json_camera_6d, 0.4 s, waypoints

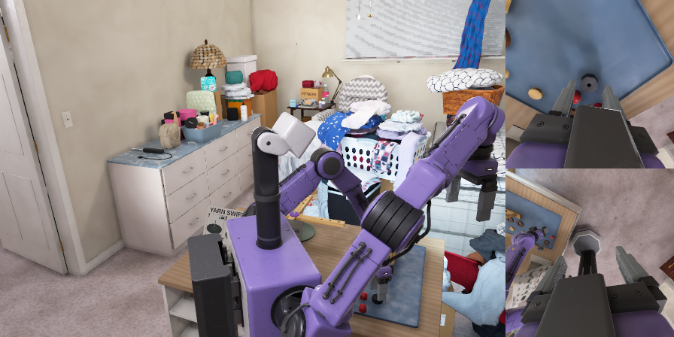R 500 87 928, 6 94 35, 20 33 -92, 94. L 445 438 1413, 7 94 34, 13 33 -93, 52. Base. Camera 1770, -6 -94 -34
{"right": {"position": [0.500, 0.087, 0.928], "rotation": [0.978, -0.125, 0.169, 0.201, 0.327, -0.923], "gripper": 0.094}, "left": {"position": [0.445, 0.438, 1.413], "rotation": [0.989, -0.107, 0.100, 0.131, 0.332, -0.934], "gripper": 0.052}, "base": [0.000, 0.000, 0.000]}

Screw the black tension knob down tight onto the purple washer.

{"right": {"position": [0.501, 0.087, 0.929], "rotation": [0.978, -0.124, 0.169, 0.201, 0.327, -0.923], "gripper": 0.094}, "left": {"position": [0.447, 0.459, 1.422], "rotation": [0.989, -0.102, 0.103, 0.132, 0.338, -0.932], "gripper": 0.052}, "base": [0.000, 0.000, 0.000]}
